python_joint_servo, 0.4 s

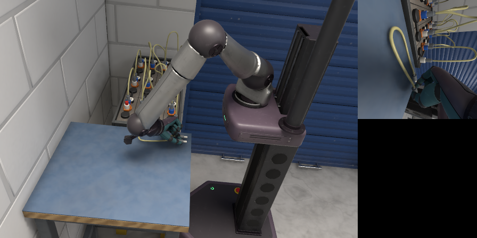R joints -43 57 -18 97 -3 82 101, 315 104 29, -72 -1 -69, 0 -100 2, 2, tips 15 35 124, 16 59 125, 7 45 63, -10 42 56, -22 42 51. Torso joints 717. Base. Camera 344 962 792, -2 -79 -61, -100 -5 9
arm.servo_j([-0.749, 0.991, -0.316, 1.700, -0.050, 1.427, 1.763])
arm.gripper.move(0.002)
arm.move_thumb(0.015, 0.035, 0.124)
arm.move_index(0.016, 0.059, 0.125)
arm.move_middle(0.007, 0.045, 0.063)
arm.move_ring(-0.010, 0.042, 0.056)
arm.move_little(-0.022, 0.042, 0.051)
torso.move(0.717)
base.move(0.000, 0.000, 0.000)

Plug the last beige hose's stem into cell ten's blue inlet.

arm.servo_j([-0.801, 0.810, -0.381, 1.779, -0.130, 1.409, 1.779])
arm.gripper.move(0.000)
arm.move_thumb(0.017, 0.052, 0.118)
arm.move_index(0.018, 0.043, 0.119)
arm.move_ring(-0.010, 0.043, 0.056)
